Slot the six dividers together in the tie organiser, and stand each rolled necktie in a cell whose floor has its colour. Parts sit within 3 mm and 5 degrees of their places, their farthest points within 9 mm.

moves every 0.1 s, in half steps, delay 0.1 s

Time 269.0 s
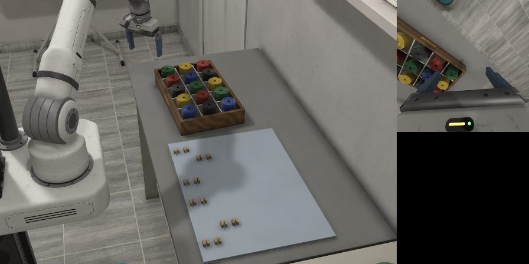C537 R447714657503600505412500548110e425610576

R438494477492500504500
R462496488
R484498496499500502500
R496498499
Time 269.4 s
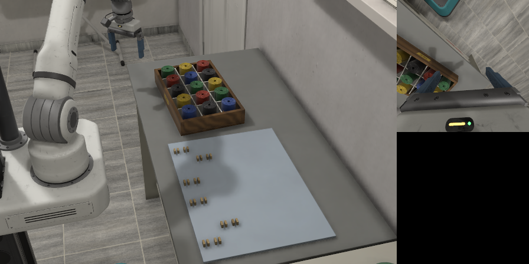C537 R434713652501600500412501548110e419606573

R500498500499500502500
R500500500
hold
hold
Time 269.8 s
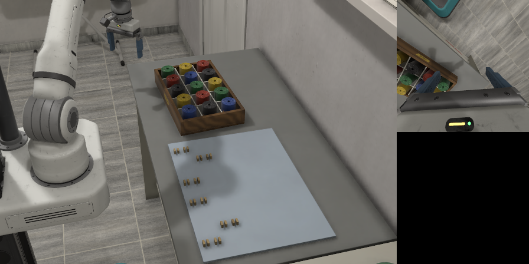C537 R433712652500600500412500548110e419606573

hold
hold
hold
hold
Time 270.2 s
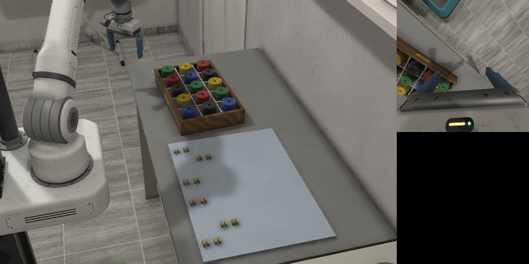C537 R433713652500600500412500548110e419606573

hold
hold
hold
hold
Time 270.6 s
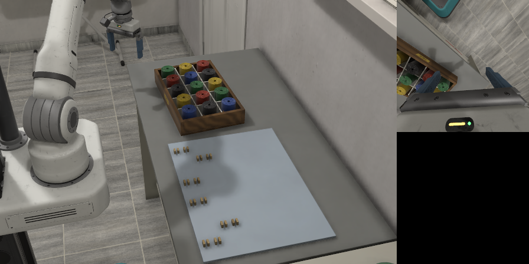C537 R433713652500600500412500548110e419606573

done
